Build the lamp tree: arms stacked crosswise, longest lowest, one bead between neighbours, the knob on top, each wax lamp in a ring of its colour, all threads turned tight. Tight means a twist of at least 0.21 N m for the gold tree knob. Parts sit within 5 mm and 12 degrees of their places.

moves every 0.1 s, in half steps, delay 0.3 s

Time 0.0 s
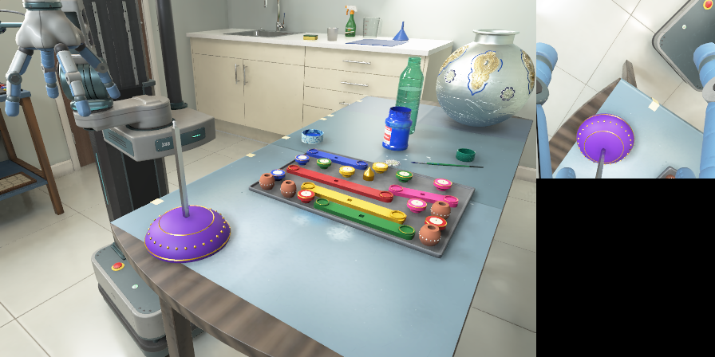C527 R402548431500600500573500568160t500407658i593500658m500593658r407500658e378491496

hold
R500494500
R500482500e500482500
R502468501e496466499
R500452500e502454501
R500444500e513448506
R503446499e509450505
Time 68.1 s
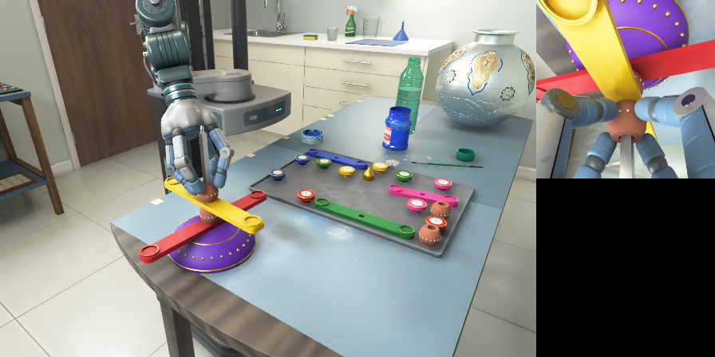C527 R470583407526586456592464484034t500476657i526500657m500529658r474500658e440475484

Rt500492500i506500500m500505500r494500500
Rm500501500
hold
hold
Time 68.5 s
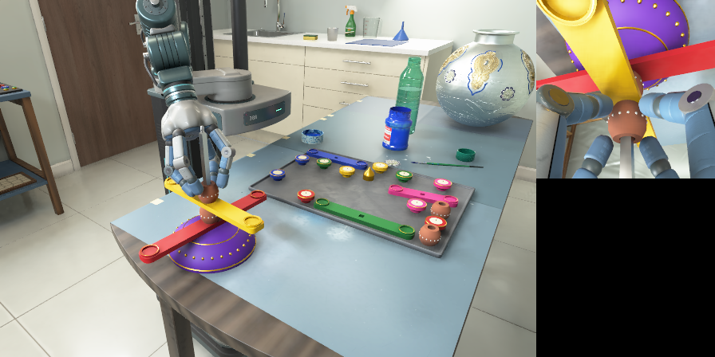C527 R470583407526586456592464484048t500468657i533500657m500535658r467500657e440475484

R492470514
R484440533501500498500i501500500
R486422555508510497500
R502426568517522496500t500498500i502500500m500502500r499500500
R551460566531542493500
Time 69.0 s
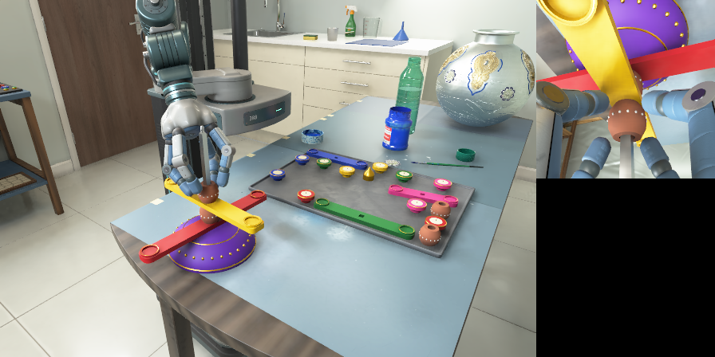C527 R470581408526586456592464484050t500465657i534500657m500535658r465500658e439474486

R598502557541558491500t500498500i502500500r498500500
R626528536541560495500
R632536522535554499500t500499500m500502500r498500500
R633538513528550501500t500499500i501500500e589524424
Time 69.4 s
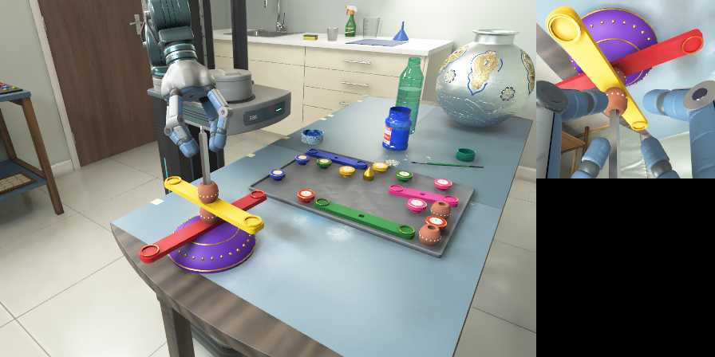C527 R469568419524588459588463471052t500464657i536500657m500535658r465500658e438468502

R633540507523546501500
R633540503522542500500
R633538496521540502500
R630540493518538503500
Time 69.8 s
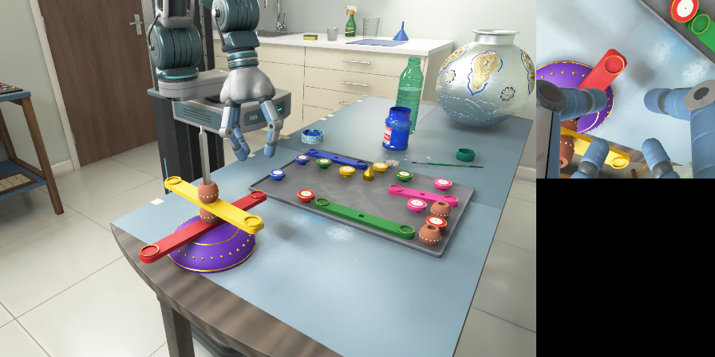C527 R498574427512597479563476426056t500463657i537500657m500538658r463500658e454470489

R629544492516536504500
R627552492513534505500
R617556490511530505500
R585558492507522503500
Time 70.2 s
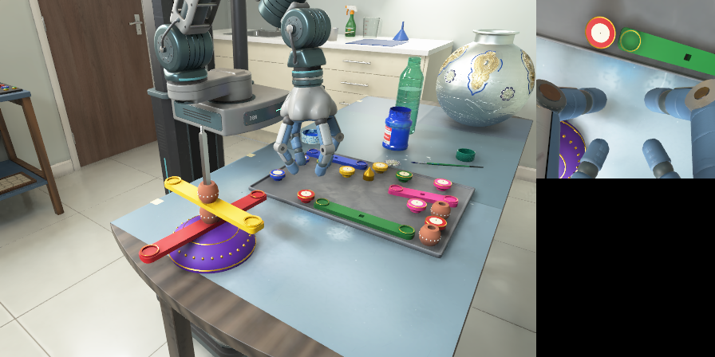C527 R526583427505599491538490408057t500462657i538500657m500538658r462500658e477478474

R550552495504514502500
R520532498
hold
hold
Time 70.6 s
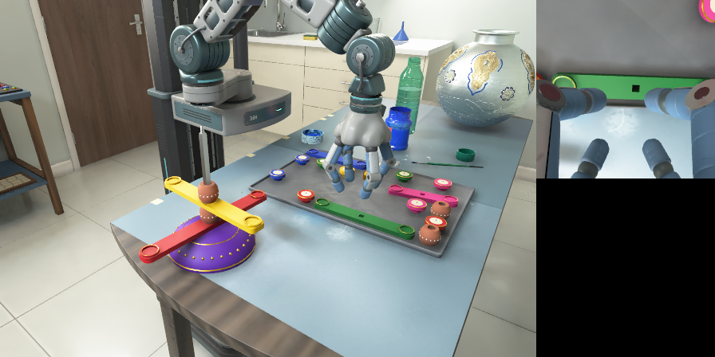C527 R549594426500600500517500401057t500462657i538500657m500538658r462500658e500491463

hold
R500500500
R500516500e498514499
R502546501501500498500
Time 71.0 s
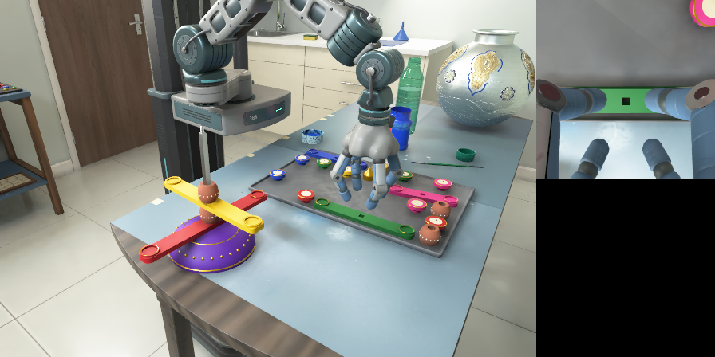C527 R552598425500600500514500401057t500462657i538500657m500538658r462500658e504493461

R502562501
R502556501
R499536502
R500516500
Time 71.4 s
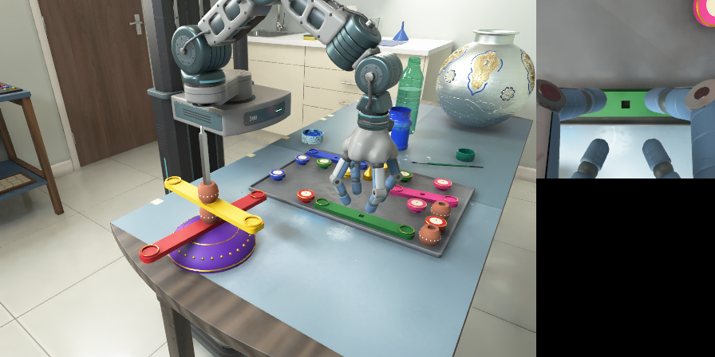C527 R552601425500600500515500401057t500462657i538500657m500538658r462500658e504496461

hold
hold
Rt500505500i495500500m500495500r505500500
hold
